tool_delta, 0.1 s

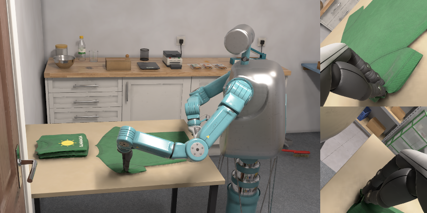R 225 832 1590, 0 100 0, 20 0 -98, 0, tips 12 40 125, 21 47 124, 4 51 126. L -109 822 1426, 0 100 0, 20 0 -98, 0, tips 15 -38 126, 21 -50 126, 8 -50 125. Base. Camera 856, 2 35 94, 100 -5 0

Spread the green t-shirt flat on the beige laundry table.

R499497494t507536481i497480489m501487493 L500492484t504462481i497525487m497512494 B500500500
